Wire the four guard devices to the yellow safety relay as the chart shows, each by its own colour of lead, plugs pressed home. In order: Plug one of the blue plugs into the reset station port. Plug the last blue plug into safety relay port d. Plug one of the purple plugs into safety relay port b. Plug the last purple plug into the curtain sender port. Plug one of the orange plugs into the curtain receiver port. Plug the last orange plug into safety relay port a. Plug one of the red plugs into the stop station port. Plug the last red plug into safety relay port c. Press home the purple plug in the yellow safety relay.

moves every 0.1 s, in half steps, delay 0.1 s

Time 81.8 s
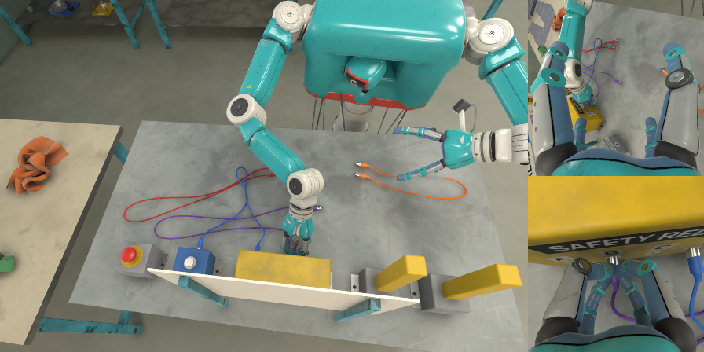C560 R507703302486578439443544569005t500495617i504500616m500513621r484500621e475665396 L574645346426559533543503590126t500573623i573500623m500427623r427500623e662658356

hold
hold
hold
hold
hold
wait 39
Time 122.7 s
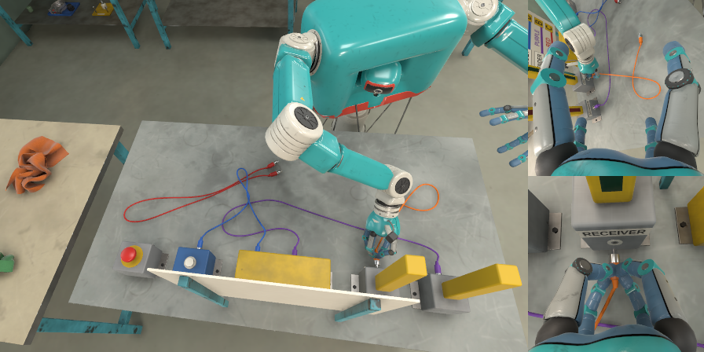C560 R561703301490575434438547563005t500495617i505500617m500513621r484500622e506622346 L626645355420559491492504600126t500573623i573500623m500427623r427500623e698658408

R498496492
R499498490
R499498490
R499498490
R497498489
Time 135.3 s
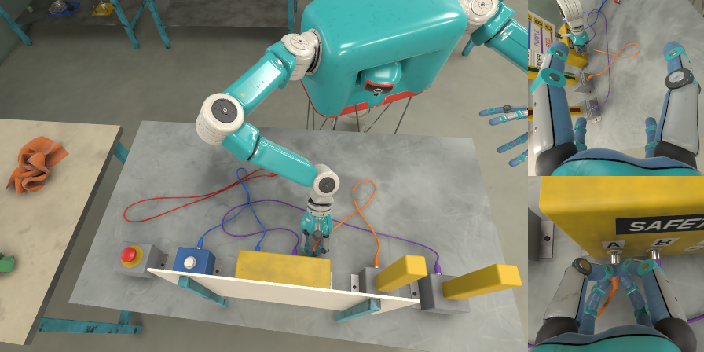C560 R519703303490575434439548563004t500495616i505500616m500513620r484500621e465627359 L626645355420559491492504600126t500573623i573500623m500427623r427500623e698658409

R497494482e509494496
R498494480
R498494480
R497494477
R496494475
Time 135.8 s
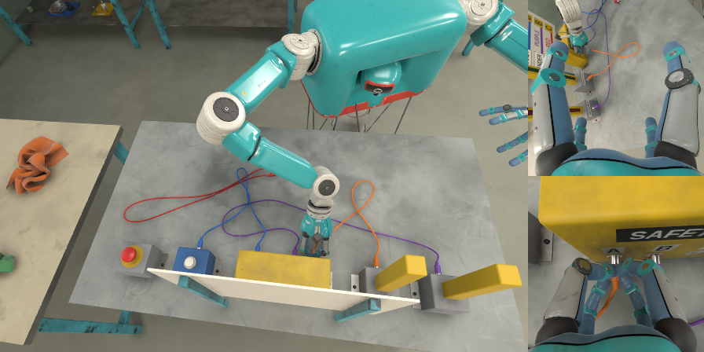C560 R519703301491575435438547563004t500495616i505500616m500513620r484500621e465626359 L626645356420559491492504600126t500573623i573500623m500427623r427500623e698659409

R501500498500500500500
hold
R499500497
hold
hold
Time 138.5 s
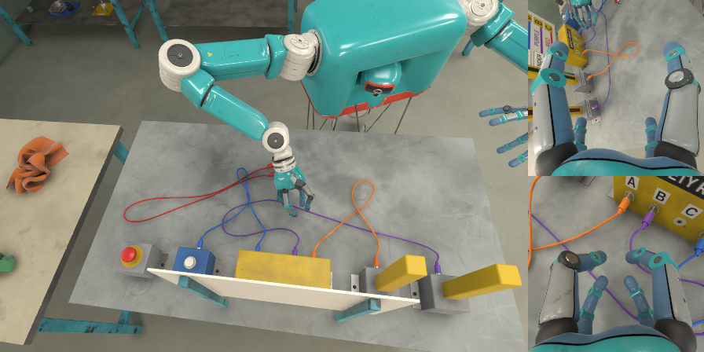C560 R510691333529577443413546517035t500476623i525500623m500524623r476500623e439618395 L626646355420559491492503600126t500573623i573500623m500427623r427500623e698659409

R481498537502452501500
R484498532502456501500
R485498530499460502500
R486498531499460502500
R486498531501460503500
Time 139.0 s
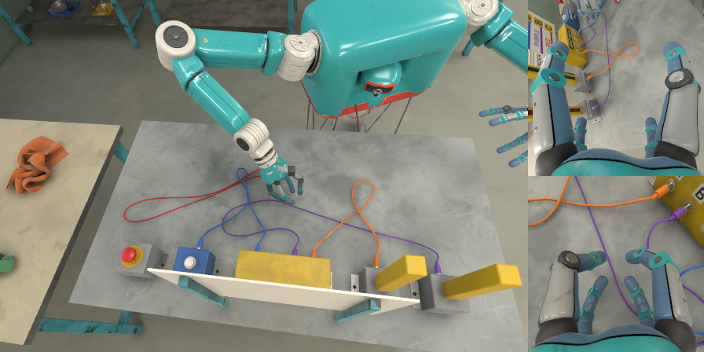C560 R506692343549577459413545482036t500476623i525500623m500525623r476500623e435617411 L626646355420559491492504600126t500573623i573500623m500427623r427500623e698659409

R486500531502456501500e492516521
R484502535500450500500
R483502541500444500500
R481504545501444503500
R481506545499444502500
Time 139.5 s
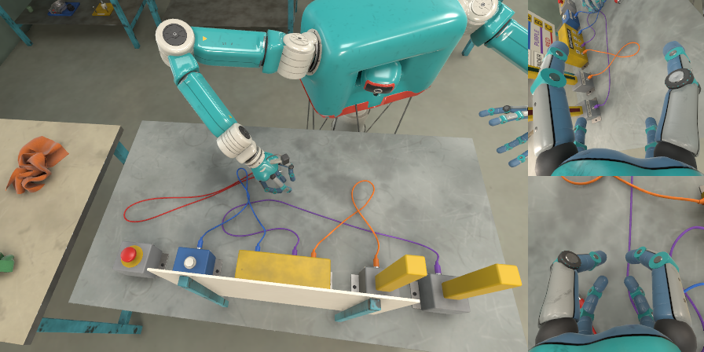C560 R501693353561578484428545446036t500476623i525500623m500525623r476500623e434619416 L626646355420559491492504600126t500573623i573500623m500427623r427500623e698659409

R480510546499444502500
R479512548499444502500
R475520550499444502500
R474530552501452503500
R479536544501470503500
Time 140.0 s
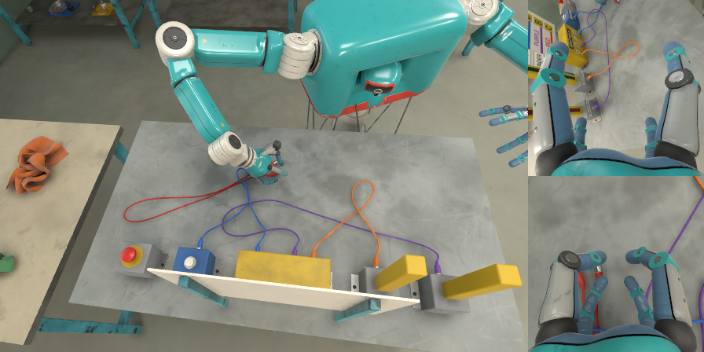C560 R495698368559579517466544417036t500476623i525500623m500525623r476500623e434620414 L626646355420559491492504600126t500573623i573500623m500427623r427500623e698659409

R485532533500486500500
R493516517
hold
R499498502
hold
R500500500
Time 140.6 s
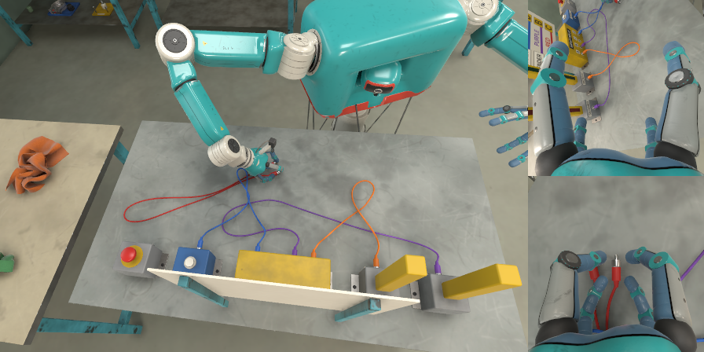C560 R493703372558578521471544415036t500476623i525500623m500525623r476500623e434620414 L626646355420559491492504600126t500573623i573500623m500427623r427500623e698659409

R499512497499498502500
R499520497
R498522499
R500518500
R499514502
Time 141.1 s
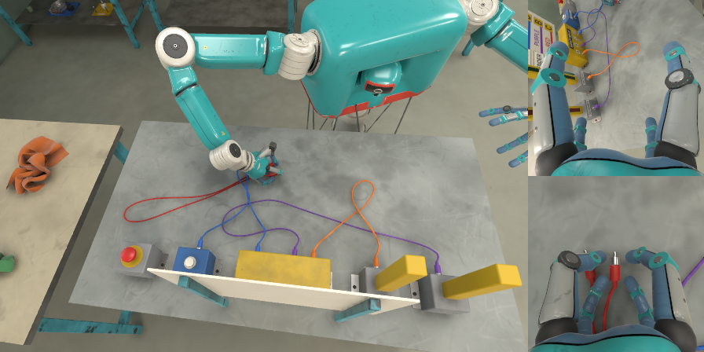C560 R493708371558579521472543414036t500476623i525500623m500525623r476500623e434619410 L626646355420559491492504600126t500573623i573500623m500427623r427500623e698659409

R499508502t500504500i495500500m500496500r504500500
R499504502
R501504503t500509500i490500500m500491501r509500501
R501504503t500504498i493500497m500495498r505500498
Rt500514493i479500489m500482490r518500490
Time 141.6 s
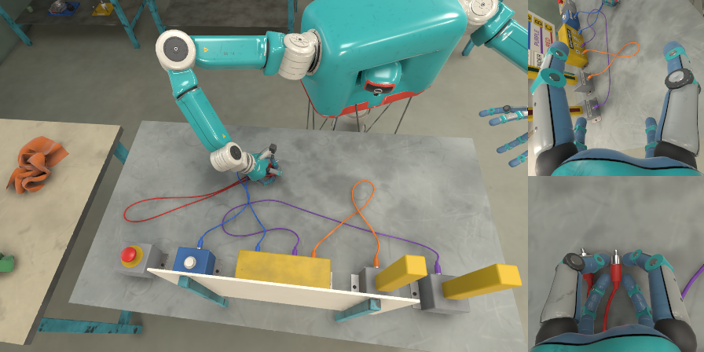C560 R493710372558579521472543414021t500483623i517500623m500517623r483500623e435619408 L626646355420559491492504600126t500573623i573500623m500427623r427500623e698659409

Rt500521486i470500477m500471478r529500478
Rt500523484i469500474m500466472r534500472
R499498502t500514490i476500480m500468474
Ri478500482m500469475r534500473
Rt500511492i478500483m500470476
R497492501
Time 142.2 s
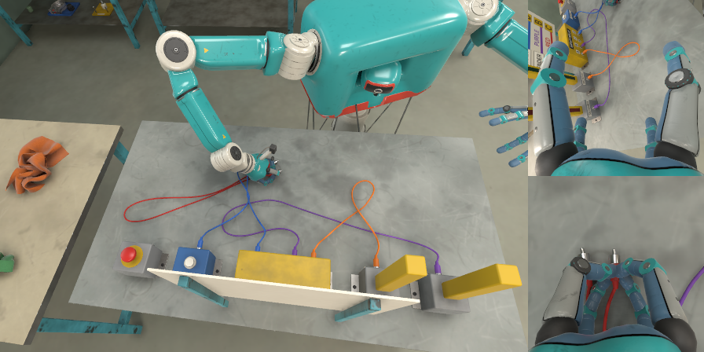C560 R493710372558579521472543414005t500495615i505500615m500513620r484500621e435619408 L626646355420559491492504600126t500573623i573500623m500427623r427500623e698659409

R488468497
R471446490500504500500e497490542
R441436478500518500500r534500473e497490558
R416442470500534500500e497496565
R526518511500490500500e502502473
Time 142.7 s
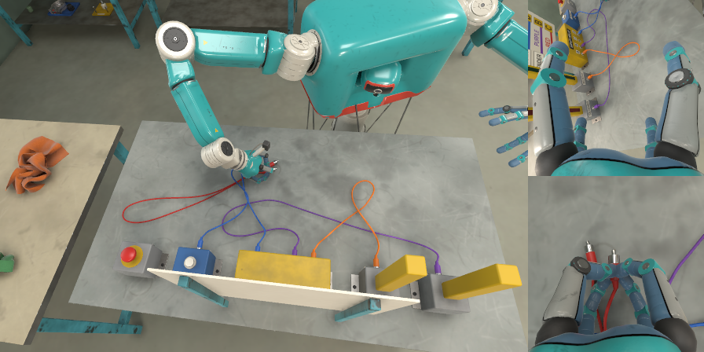C560 R484700368559579516464543417005t500495616i505500616m500513620r484500621e434618420 L626646355420559491492504600126t500573623i573500623m500427623r427500623e698659409

L499498502
R537518512500486500500
hold
Ri479500482
hold
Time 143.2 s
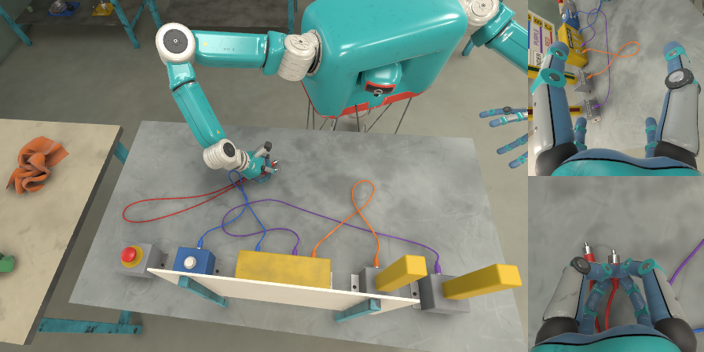C560 R489704370558579520470543415005t500495616i505500616m500513620r484500621e434618413 L626646356420559491492504600126t500573623i573500623m500427623r427500623e698659409

hold
hold
hold
hold
hold
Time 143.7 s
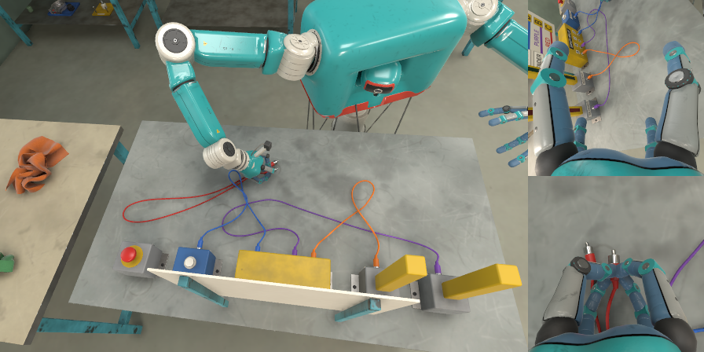C560 R489704370558579520470543415005t500495616i505500616m500513620r484500621e434618413 L626646355420559491492504600126t500573623i573500623m500427623r427500623e698659409

hold
hold
hold
hold
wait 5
R464470491500514500500
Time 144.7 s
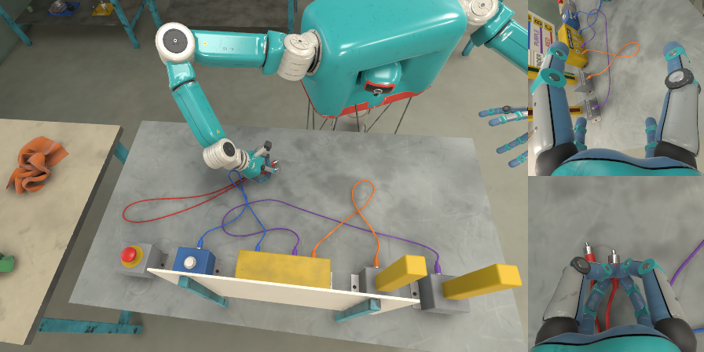C560 R489704370558579520470543415005t500495616i505500616m500513620r484500621e434618413 L626646355420559491492504600126t500573623i573500623m500427623r427500623e698659409

R427448479501530498500
R409450473499542497500
R411466470499550497500
R416478465500556500500e502504545
R420484467500556500500e501506538
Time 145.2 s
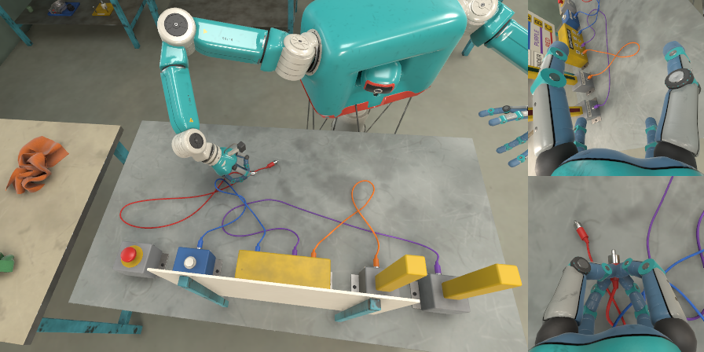C560 R468695362562579496440544433005t500495616i505500616m500513620r484500621e434618428 L626646355420559491492504600126t500573623i573500623m500427623r427500623e698659409

R421488468501556498500
R421490468501558498500
R424494468500558500500
R426496469498556499500
R426498469498556499500
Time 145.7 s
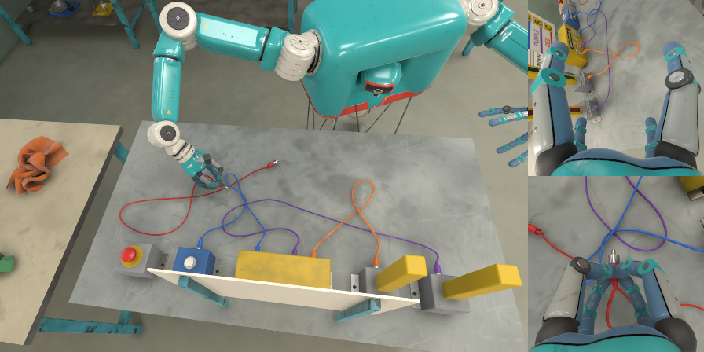C560 R449693353554578468416544468005t500495616i505500616m500513620r484500621e435618433 L626646355420559491492504600126t500573623i573500623m500427623r427500623e698659409

R424498468500558500500
R425498466500558500500
R428500465498556499500
R427504462498556499500
R425506461500558500500
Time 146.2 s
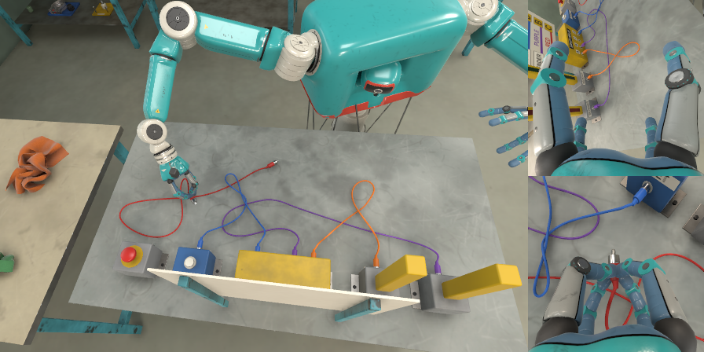C560 R428694343531578445412545514005t500494616i505500616m500513620r484500621e435617432 L626646355420559491492504600126t500573623i573500623m500427623r427500623e698659409

R424508460500558500500
R424510456500556500500
R421516450500552500500
R422522443500548500500
R439524446499532502500
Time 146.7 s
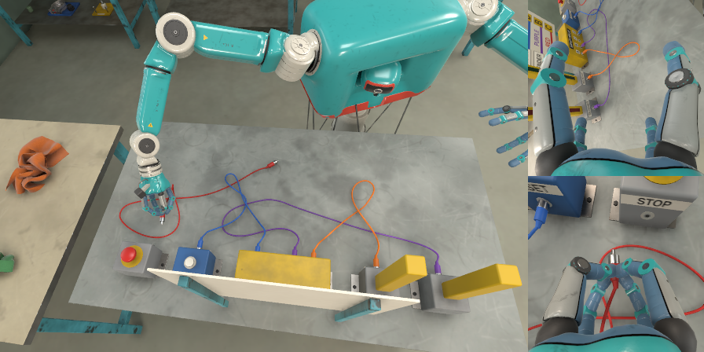C560 R407698330500578437430545556005t500494616i504500616m500513620r484500621e435616420 L626646355420559491492504600126t500573623i573500623m500427623r427500623e698659409

R462524457499514502500
R482512476
hold
hold
hold
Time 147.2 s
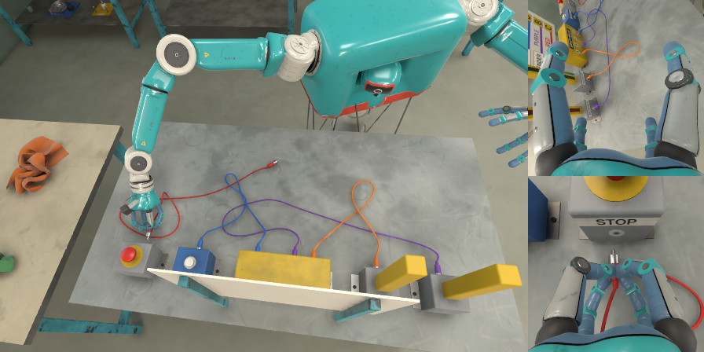C560 R399703323493578437436545563005t500494616i504500616m500513620r484500621e435619406 L626646355420559491492504600126t500573623i573500623m500427623r427500623e698659409

hold
hold
hold
hold
hold
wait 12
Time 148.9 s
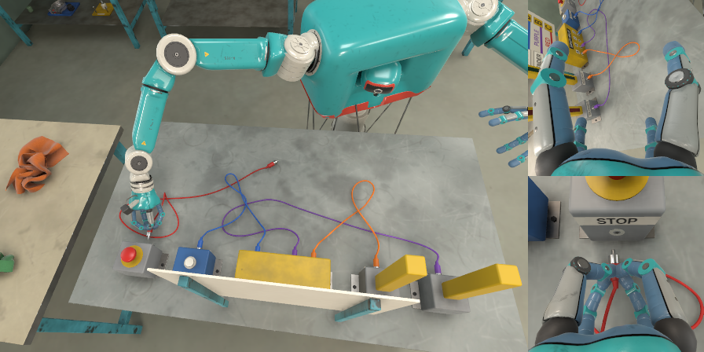C560 R399703323493578437436545562005t500494616i504500616m500513620r484500621e435619407 L626646355420559491492504600126t500573623i573500623m500427623r427500623e698659409

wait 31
R500496500
R498496496498502499500
R497496494496504500500
R498496492496504500500
R498496492497504501500
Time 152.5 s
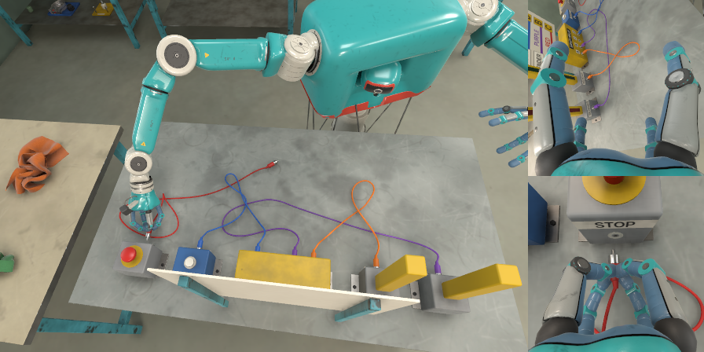C560 R399703321492576436437546563005t500494616i504500616m500513620r484500621e435620406 L626646355420559491492504600126t500573623i573500623m500427623r427500623e698659409

R498496492497506501500
R498498492496506500500
R497496494496504500500
R497496494497502501500
R498496492
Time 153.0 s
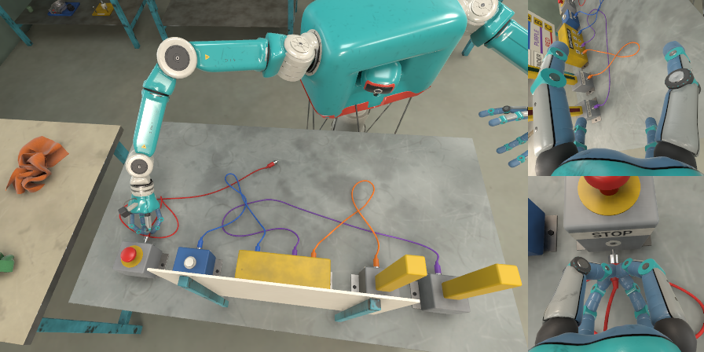C560 R398703319489575434440548564005t500494616i504500616m500513620r484500621e435620404 L626646355420559491492504600126t500573623i573500623m500427623r427500623e698659409

R499496490
R499496490
R501498491
R501498491
R500498488
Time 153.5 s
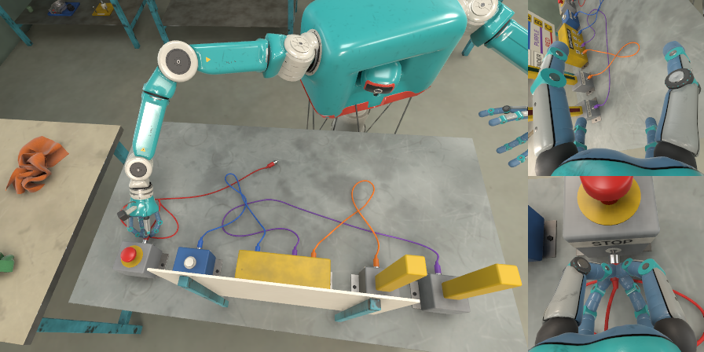C560 R398703317489575434440548564005t500494616i504500615m500513620r484500621e436621402 L626646355420559491492504600126t500573623i573500623m500427623r427500623e698659409

R501496487
R500496484
R501494482
R501494478
R501494478
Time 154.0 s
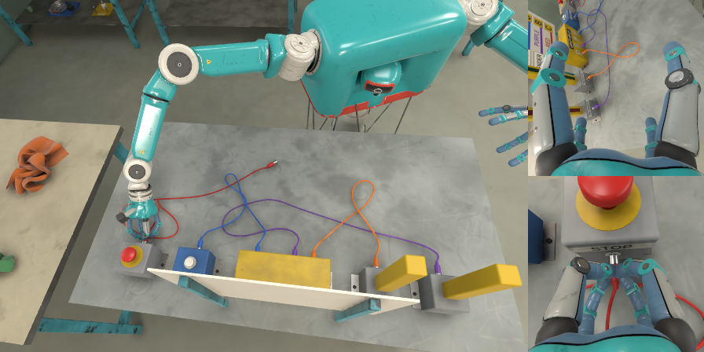C560 R398703315489575435440547564005t500494616i504500615m500513619r484500621e436621400 L626646356420559491492504600126t500573623i573500623m500427623r427500623e698659409

R501494478
R501494475
R499500497500500500500m500470476
hold
R499500497
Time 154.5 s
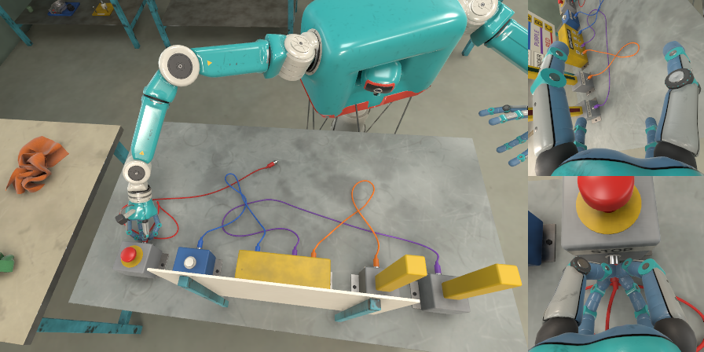C560 R397703315489575435440547565005t500494616i504500615m500513619r484500621e437621399 L626646355420559491492504600126t500573623i573500623m500427623r427500623e698659409

hold
hold
hold
R500498500
R500498504
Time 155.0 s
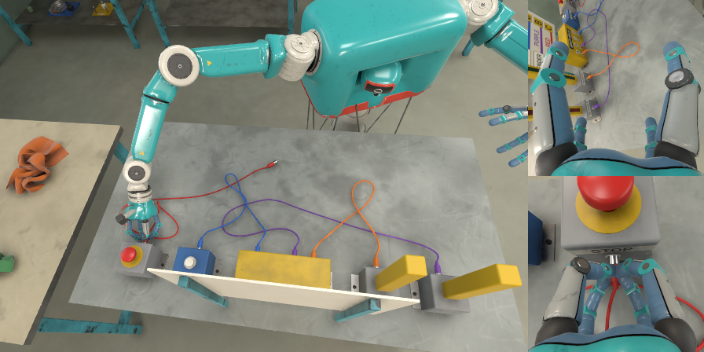C560 R397703315489575435440547565005t500494616i504500615m500513619r484500621e437621399 L626646355420559491492504600126t500573623i573500623m500427623r427500623e698659409

hold
R500498504
hold
hold
R500498504
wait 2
Rt500510493i481500485m500472478r532500476
R500496507t500500501i494500496m500485491r519500489
R500490512t500488506i511500506m500502501r501500500
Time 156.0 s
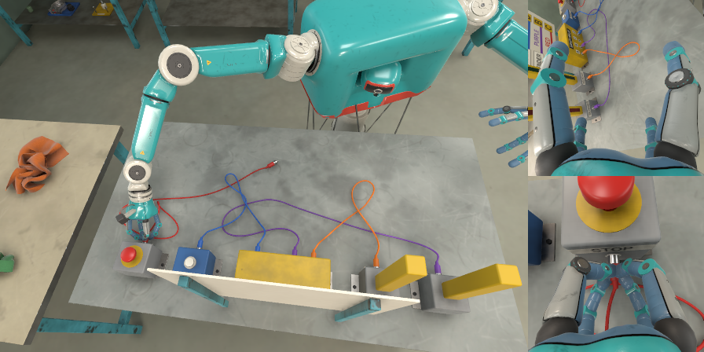C560 R398703315489575435440547564005t500494616i504500616m500513620r484500621e437621400 L626646355420559491492504600126t500573623i573500623m500427623r427500623e698659409

R501478519t500483507i518500507m500510503r493500502
R500460528t500484505i519500506m500513503r491500502
R503448532m500512502r491500501 L500496504
R522460534m500506501r496500500
R544478539500496500500m500501501r499500500
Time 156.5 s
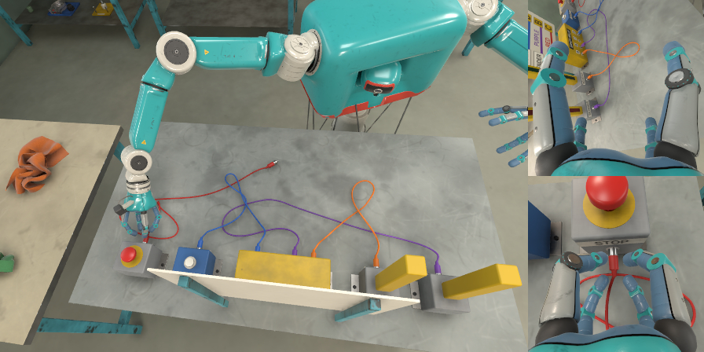C560 R398696320489575435440547564034t500476623i522500622m500524623r476500623e435618409 L626646355420559491492504600126t500573623i573500623m500427623r427500623e698659409

R569484552500482500500m500499500
R586484563502466501500
R588486564502452501500
R581490556501446498500
R573494549501442498500
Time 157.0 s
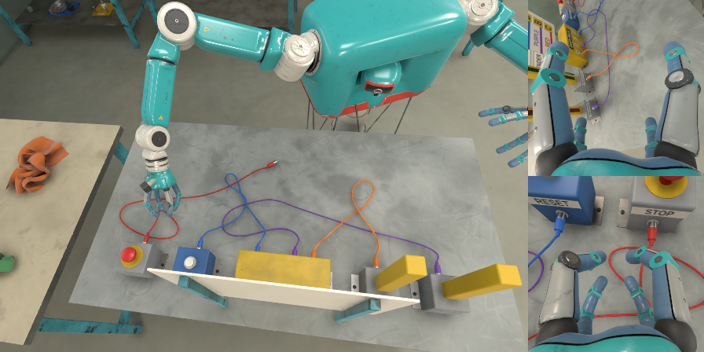C560 R417692334503576435427546550036t500475623i525500623m500525623r475500623e436613427 L626646355420559491492504600126t500573623i573500623m500427623r427500623e698659409

R571494545502440501500
R567494543502440501500
R564496541503442499500
R563498539503442499500
R561498538502440501500e499502495
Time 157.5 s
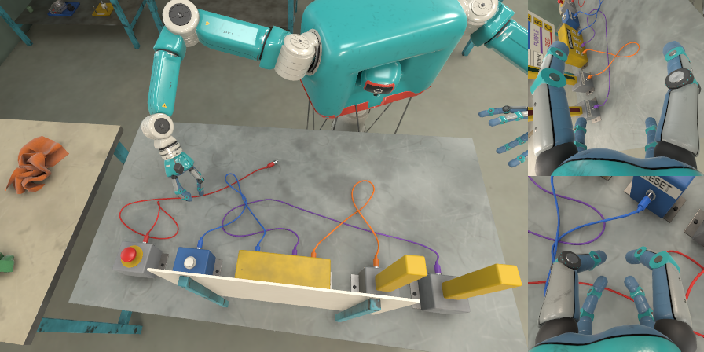C560 R438691347538577449411546502036t500475623i525500623m500525623r475500623e435620438 L626646355420559491492504600126t500573623i573500623m500427623r427500623e698659409

R560498537500440500500e499492486
R561498535500442500500e498492483
R559500534502442501500
R560502537501440503500
R558502536501440503500
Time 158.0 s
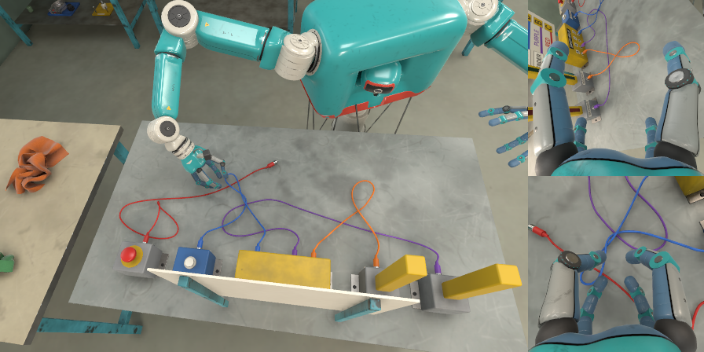C560 R455692358559577477423545455036t500475623i525500623m500525623r475500623e435619434 L626646355420559491492504600126t500573623i573500623m500427623r427500623e698659409

R561502535502442501500
R561504535500442500500
R562508536499442502500
R564510537499442502500
R568512539501442503500
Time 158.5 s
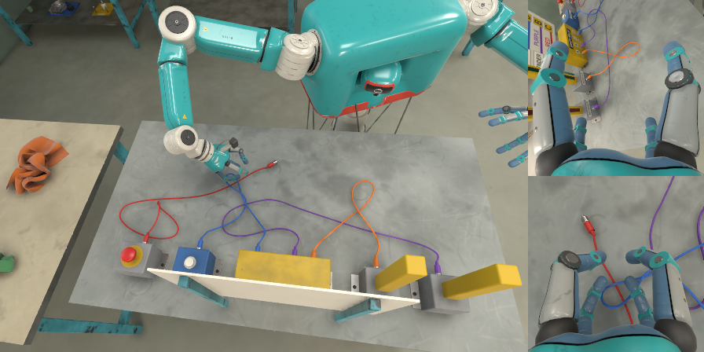C560 R469694367562578507453544424036t500475623i525500623m500525623r475500623e434618428 L626646355420559491492504600126t500573623i573500623m500427623r427500623e698659409

R574520543501444503500
R578528545500450500500
R563532539500468500500
R544530528500486500500
R523518516
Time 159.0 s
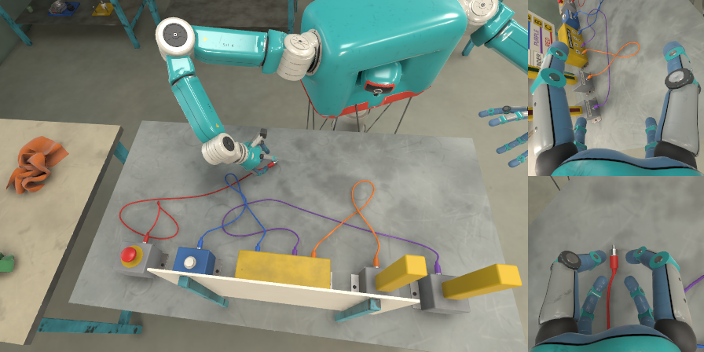C560 R489701379551579534492544411036t500475623i525500623m500525623r475500623e434618414 L626646355420559491492504600126t500573623i573500623m500427623r427500623e698659409

hold
hold
hold
R496508502
R493518505497500501500
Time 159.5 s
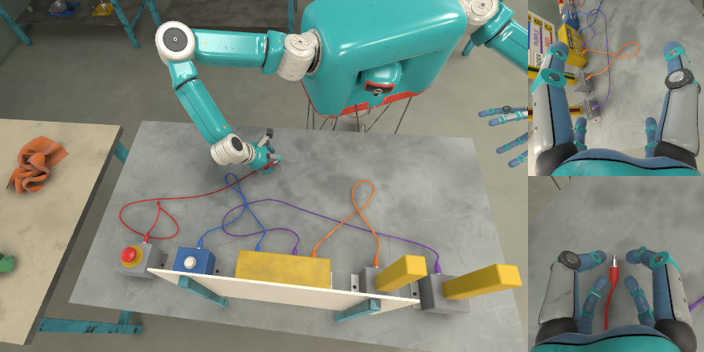C560 R491704380552579534493544410036t500475623i525500623m500525623r475500623e435618413 L626646355420559491492504600126t500573623i573500623m500427623r427500623e698659409

R495522504
R499518502
R500514500
R500510500t500504500i497500500m500496500r504500500
R499506502t500505500i496500500m500495500r505500500
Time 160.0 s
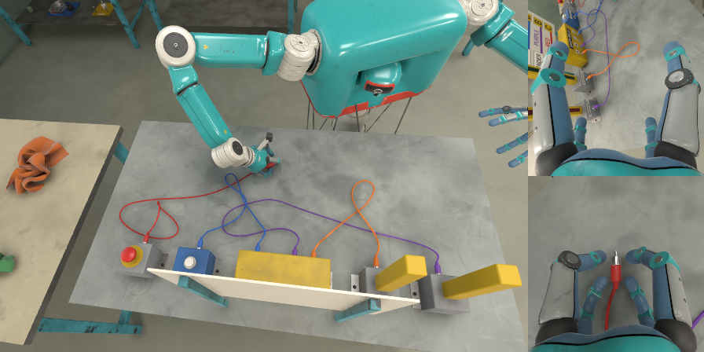C560 R490709381551579534493543410036t500475623i525500623m500525623r475500623e435618410 L626646355420559491492504600126t500573623i573500623m500427623r427500623e698659409

R499504502i496500500
Rt500503499i496500499m500496499r504500499
Rt500509496i487500495m500488495r512500495
Rt500515493i480500490m500481490r519500490
R500498500t500520488i472500482m500472482r528500482
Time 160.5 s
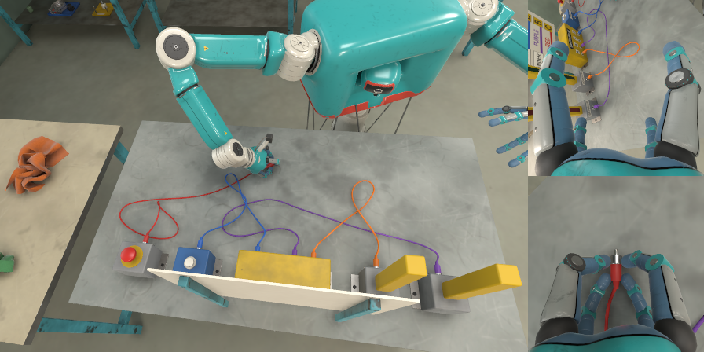C560 R490710381551579534492543410019t500485621i515500621m500517621r484500621e435618409 L626646355420559491492504600126t500573623i573500623m500427623r427500623e698659409

R500498500t500520486i472500478m500466474r533500474
Rt500514489i479500483m500467473r533500473
Rt500513491i480500484
Rt500512491
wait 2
R500470500e497504521
